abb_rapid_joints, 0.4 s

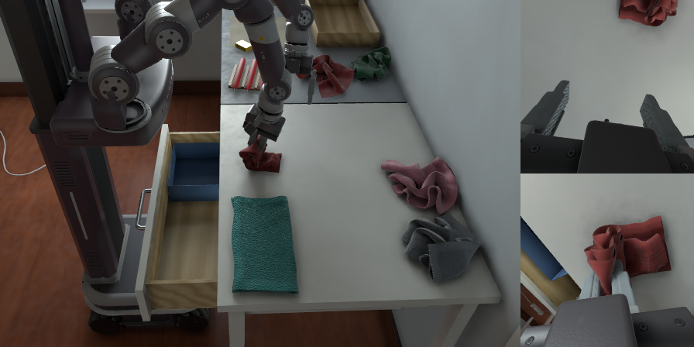R joints -8 52 -11 122 15 30 -74, 376 -118 183, -23 10 -97, 90 -36 -25, 15. L joints -10 37 19 83 30 44 -117, 489 38 243, -7 -34 -94, -97 25 -2, 94. Torso joints 676. Base. Camera 320 -1126 1015, 5 74 -67, 100 -5 2
T_ROB_R: MoveAbsJ [-7.7,52.4,-10.7,121.5,14.6,30.0,-74.2], vmax, fine, tool0;
T_ROB_R: g_MoveTo 15.3;
T_ROB_L: MoveAbsJ [-9.7,37.5,19.5,83.3,29.5,44.2,-117.2], vmax, fine, tool0;
T_ROB_L: g_MoveTo 94.0;
Set_torso [676.2];
Set_base [0.0,0.0,0.0];

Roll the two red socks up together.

T_ROB_R: MoveAbsJ [-3.3,61.3,-12.7,107.0,15.0,48.6,-77.4], vmax, fine, tool0;
T_ROB_R: g_MoveTo 9.0;
T_ROB_L: MoveAbsJ [-9.7,37.4,19.5,83.4,29.5,44.1,-117.3], vmax, fine, tool0;
T_ROB_L: g_MoveTo 93.6;
